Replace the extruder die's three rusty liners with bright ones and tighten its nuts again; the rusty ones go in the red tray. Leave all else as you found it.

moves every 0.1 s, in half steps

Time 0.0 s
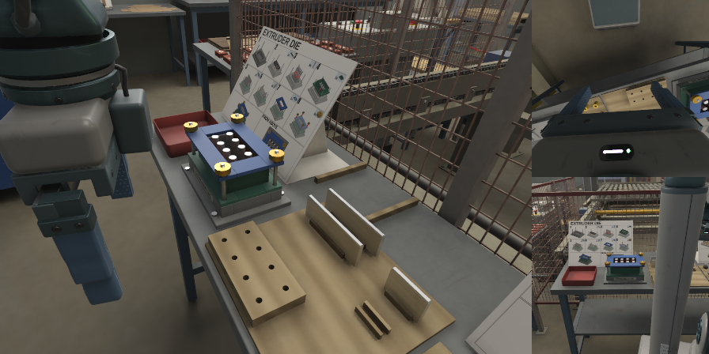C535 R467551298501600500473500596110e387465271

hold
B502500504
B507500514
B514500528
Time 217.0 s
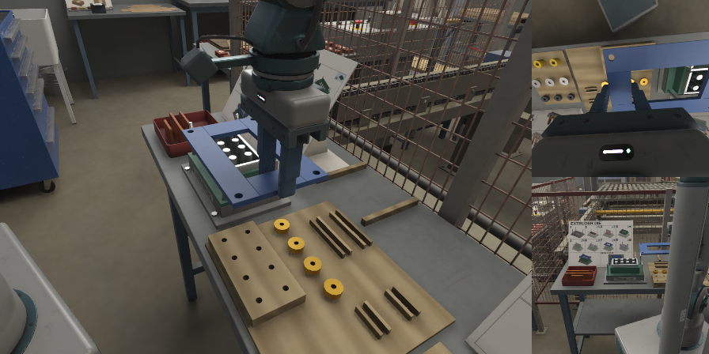C535 R502559334501600499452501588040e428467299

R471508624501500501500
R470512628
R470512628e548516521
R470512625
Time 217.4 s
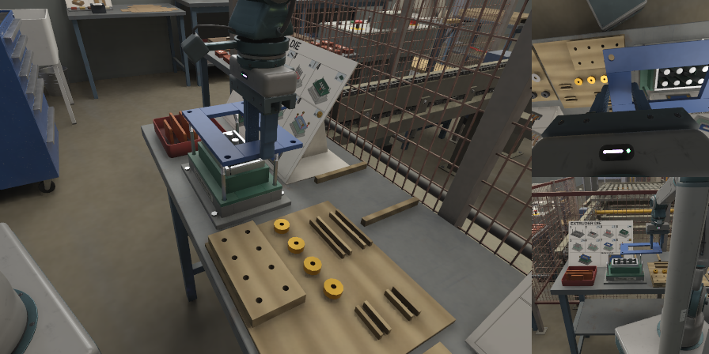C535 R497562359501600499453501588040e434469304

R474518615
R475524601
R484536567
R492544532
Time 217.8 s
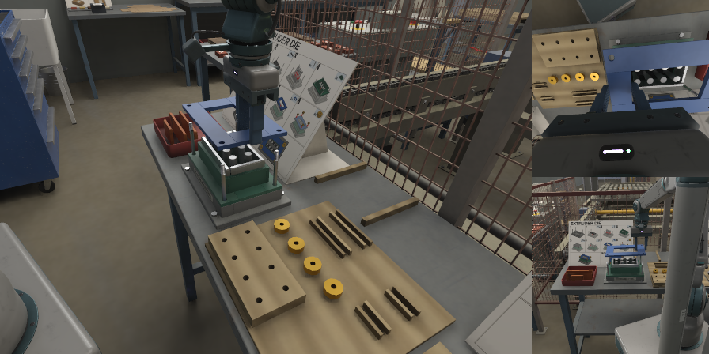C535 R492568377501600499452501588040e444473311

R498544507
R500534500
R500518500
hold
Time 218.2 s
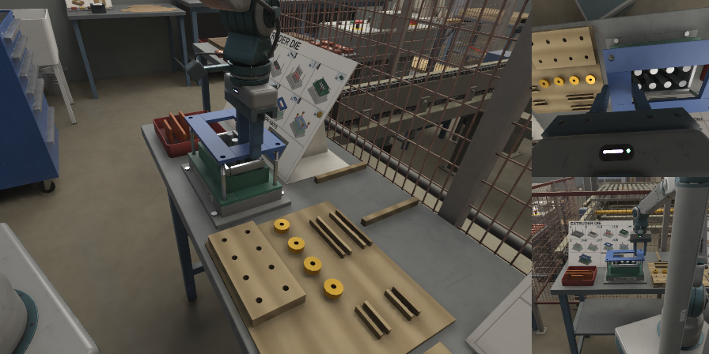C535 R493574377501600500452501588040e447475313

hold
hold
R499506499504500502500
R497514497506500503500
R497520497
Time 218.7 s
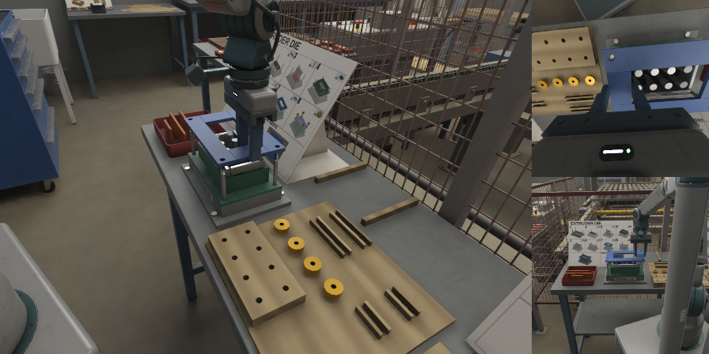C535 R492576377500600501452499588040e448475313

R497520500
R499516501
R500508500
R500502500
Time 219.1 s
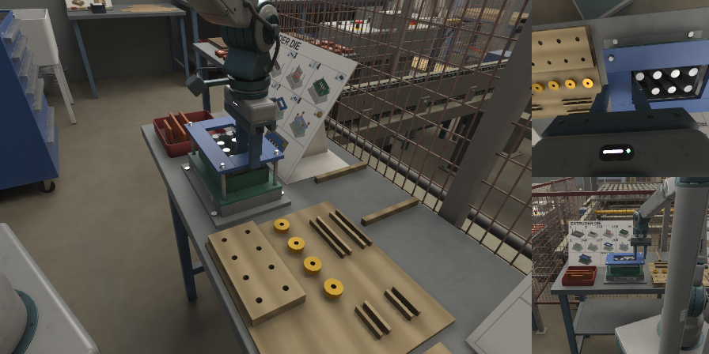C535 R492580377500600501452499588040e449476313

hold
hold
hold
R500502500
R500508503
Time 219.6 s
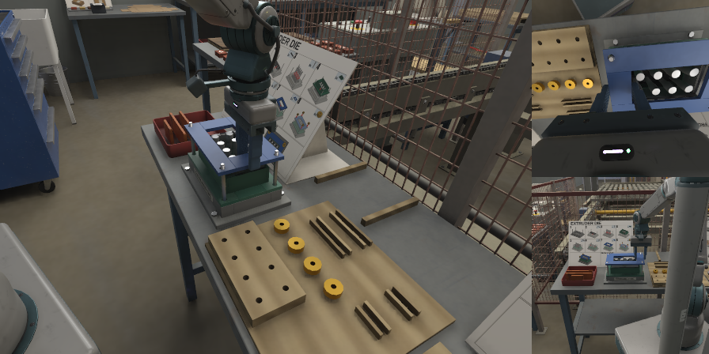C535 R492580377500600501452499588040e449476313

R500514503
R500514503
R500508500
hold
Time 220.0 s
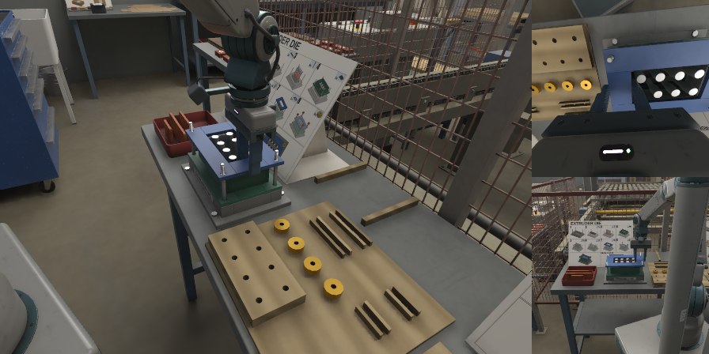C535 R492583377500600501452499588040e451477314

hold
hold
R500500500501500501514
R500500500501500501504
R500490500501496501500
